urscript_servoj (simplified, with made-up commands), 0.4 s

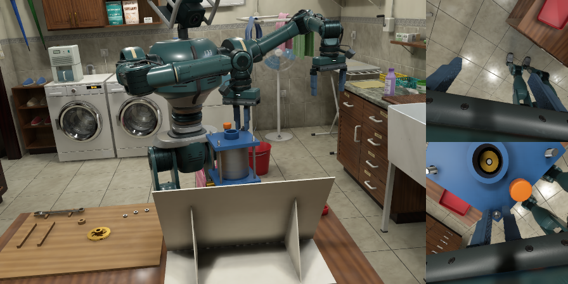R joints 93 8 -84 86 -87 96 -52, 438 37 1108, 0 1 -100, -76 -65 0, 19. L joints -18 116 21 105 114 -85 23, 395 406 1168, 0 0 -100, 0 -100 0, 110. Torso joints 489. Base. Camera 1488 -484 1463, -88 35 -33, 39 92 -6
right: servoj([1.6180, 0.1376, -1.4660, 1.5018, -1.5262, 1.6800, -0.9132])
right: rq_move(211)
left: servoj([-0.3159, 2.0220, 0.3726, 1.8309, 1.9915, -1.4846, 0.3966])
left: rq_move(0)
set_torso([0.489])
set_base([0.000, 0.000, 0.0000])

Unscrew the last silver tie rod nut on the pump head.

right: servoj([1.6277, 0.1399, -1.4778, 1.5047, -1.5200, 1.6680, -0.0151])
